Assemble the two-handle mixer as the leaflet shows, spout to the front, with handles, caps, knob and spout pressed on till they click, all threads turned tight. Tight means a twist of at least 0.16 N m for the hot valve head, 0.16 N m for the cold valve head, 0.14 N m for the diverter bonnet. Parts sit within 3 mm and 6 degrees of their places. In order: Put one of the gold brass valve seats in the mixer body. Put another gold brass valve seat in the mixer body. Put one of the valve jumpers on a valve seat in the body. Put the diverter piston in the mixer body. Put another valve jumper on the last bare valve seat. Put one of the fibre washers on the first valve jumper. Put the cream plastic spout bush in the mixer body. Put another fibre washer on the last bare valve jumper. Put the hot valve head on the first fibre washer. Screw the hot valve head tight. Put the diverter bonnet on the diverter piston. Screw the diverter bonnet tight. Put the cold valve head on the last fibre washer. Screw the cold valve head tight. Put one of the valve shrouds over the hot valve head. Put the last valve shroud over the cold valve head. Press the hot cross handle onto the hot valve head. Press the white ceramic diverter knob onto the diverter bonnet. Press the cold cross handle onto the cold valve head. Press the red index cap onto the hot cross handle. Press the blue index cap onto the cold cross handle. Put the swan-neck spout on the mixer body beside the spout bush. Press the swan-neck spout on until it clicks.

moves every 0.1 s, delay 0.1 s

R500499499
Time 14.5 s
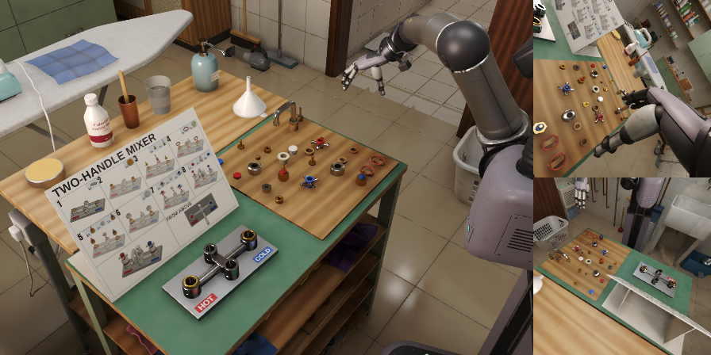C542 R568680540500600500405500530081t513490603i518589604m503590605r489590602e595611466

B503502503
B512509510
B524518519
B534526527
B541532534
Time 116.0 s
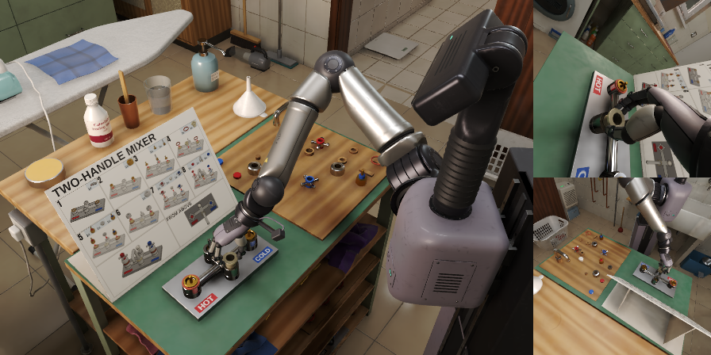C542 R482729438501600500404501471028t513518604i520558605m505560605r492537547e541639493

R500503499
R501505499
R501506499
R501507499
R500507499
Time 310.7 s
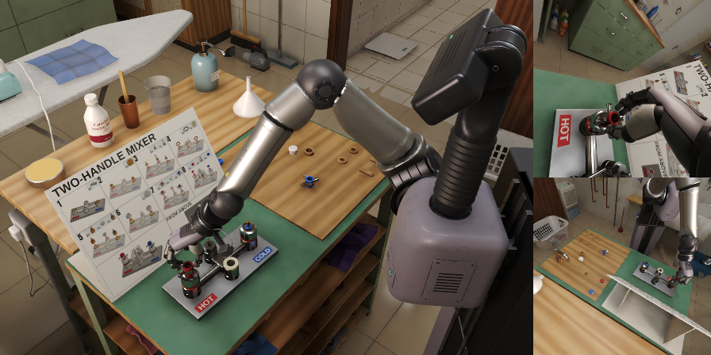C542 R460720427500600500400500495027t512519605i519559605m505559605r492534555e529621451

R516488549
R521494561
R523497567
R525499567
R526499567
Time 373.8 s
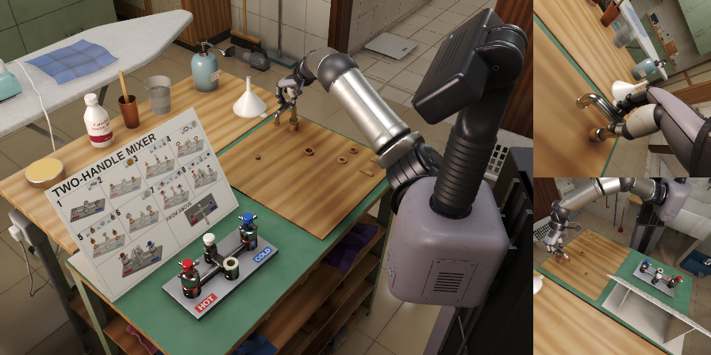C542 R519718580503600505423499564015t513524605i520552606m506552606r492534556e544643497

Rt503528487i498486494m499487493
Rt503527488
Rt503527488i497486494m499487494r500500498
Rr500500498
Rr500500498
hold
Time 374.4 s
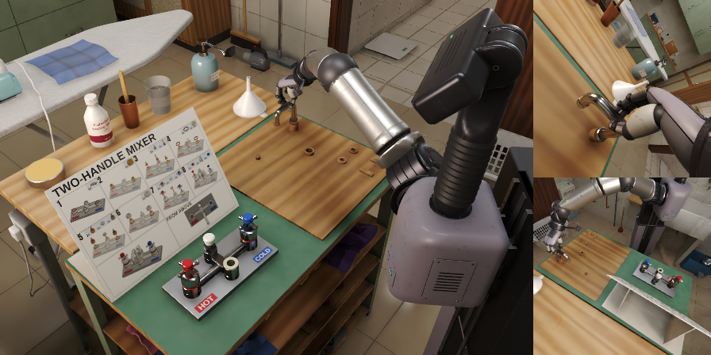C542 R519718580503600505423499564012t512527604i520551605m505551605r492534552e544643497

Rr500500498
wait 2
Rr500501498
hold
R501498498
hold
Rr500501499
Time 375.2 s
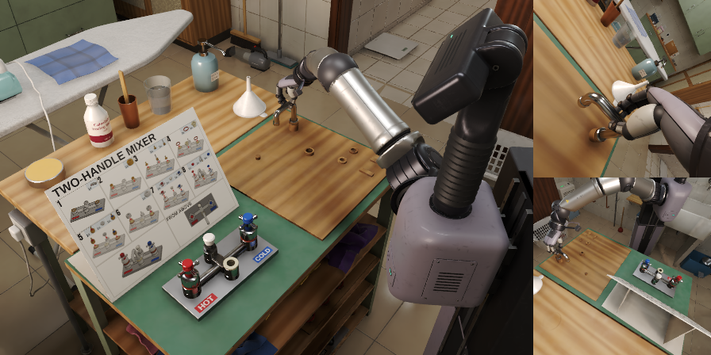C542 R519718580503600505423499564012t512527604i519551605m504551605r492535548e544643497

hold
hold
R500483499
R498468496500499500500
R489456485500493500500
R479453470500487500500e496470478
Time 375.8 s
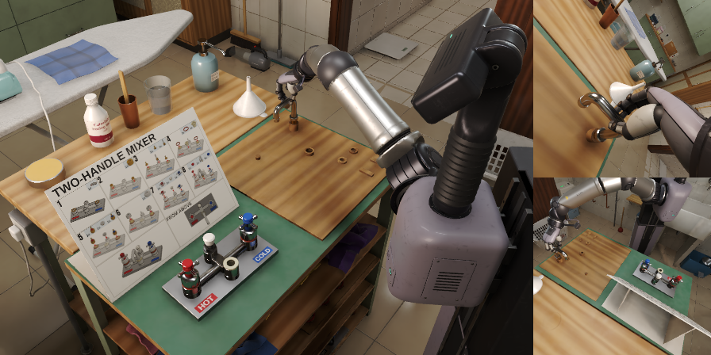C542 R519713579503600505423499563012t512527604i519551605m504551605r492536547e543642496

R469459456499483500500e494467473
R464467447499481500500
R462476441499480500500
R462481437499479500500t502526488
R463485435499479500500
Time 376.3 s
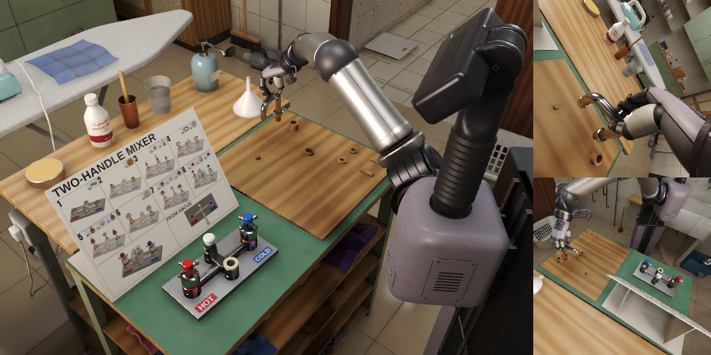C542 R507700564502600505411500546012t512527604i519551605m504551605r492536547e540629485

R465487433499479500500e495477465
R467489431499479500500e497479465
R470490430499479500500e499480465
R473492428499479499500e500482464
R476493427499480499500
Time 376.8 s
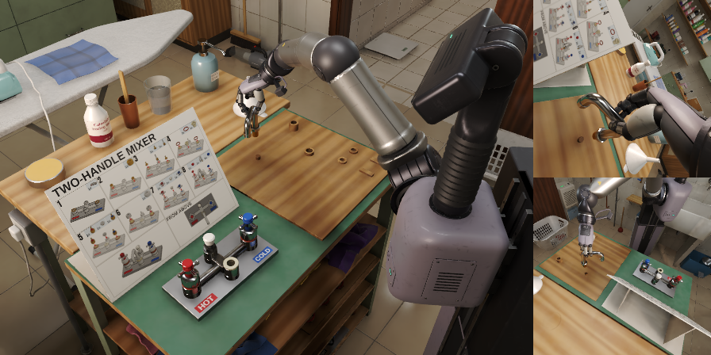C542 R492695536501600505401500517012t511527604i519551605m504551605r492536547e538620471

R479494426499480499500
R482495426499480500500
R485496425499479500500
R488497425499479500500e508487467
R491498424499479499500e509488467
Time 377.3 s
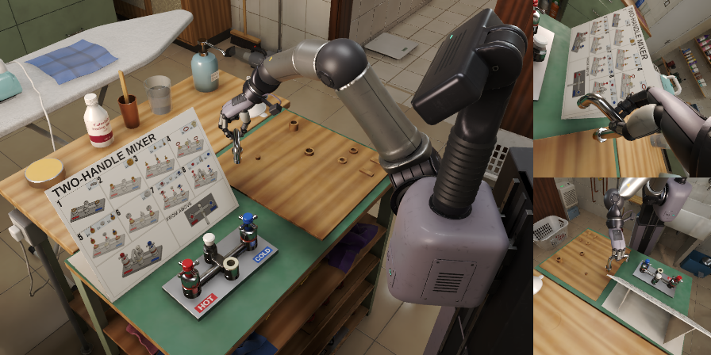C542 R484693507500600504401501489012t511527604i519551605m504551605r492536547e538614456

R494499423499479499500
R498500423499479499500
R501501423499479499500
R504502423499480499500
R506503424499480499500e515494469
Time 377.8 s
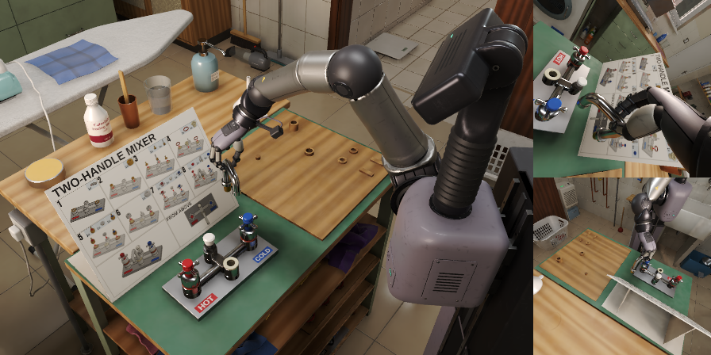C542 R481694480500600503407501464012t511527604i519551605m504551605r492536547e542610442

R509505424499480499500e519492477
R512506425499479500500e521491485
R515509426499479499500e521491492
R516511430499479499500e517492498
R515514441499482499500
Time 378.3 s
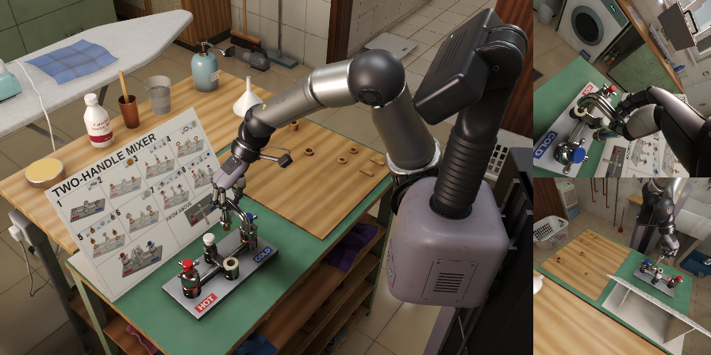C542 R485697447501600503422502437012t511527604i519551605m504551605r492536547e549607432

R512515456499485500500
R508512473499490500500
R504507486
hold
hold
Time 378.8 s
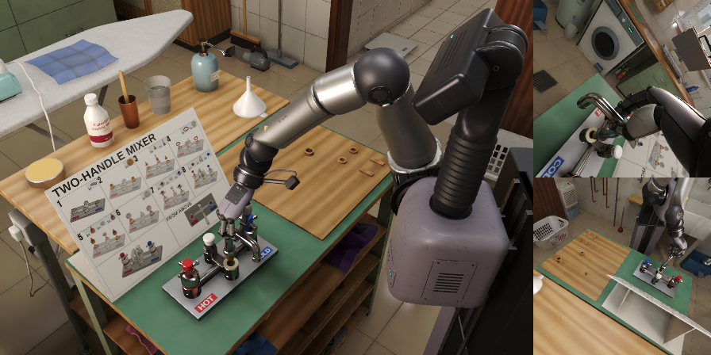C542 R489702433501600502434502425012t511527604i519551605m504551605r492536547e551606432

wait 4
R500499500
hold
hold
R500501500
R500503500
R500505500499501500500
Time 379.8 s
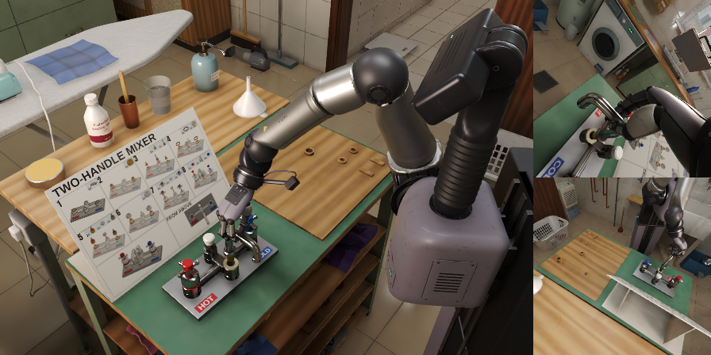C542 R488702433501600501434502425012t511527604i519551605m504551605r492536547e550606432

R500506499
R501506499
R501505499499500500500t502526489i499485495
hold
R500501499
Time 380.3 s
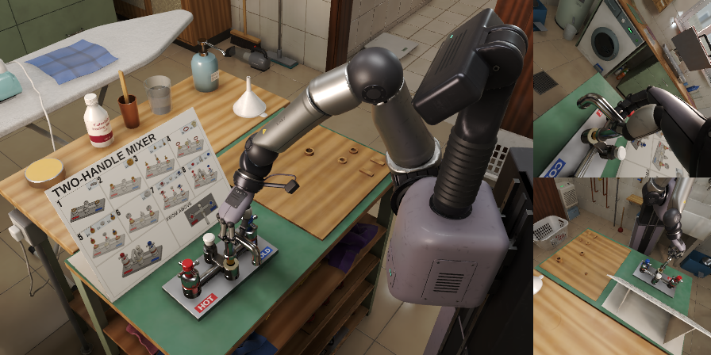C542 R488704433501600500433501426012t511526604i520551605m504551605r492536547e549607434

R500501499
R500501499
hold
R501501500
R500502500
R500502500
R500499499
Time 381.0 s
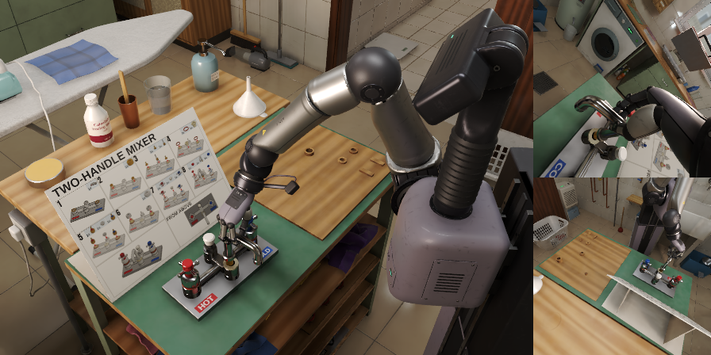C542 R488705433501600500433500425012t510526604i521550605m504552605r492536547e548607434

Rt505527488
hold
hold
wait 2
R500497500
R500496500
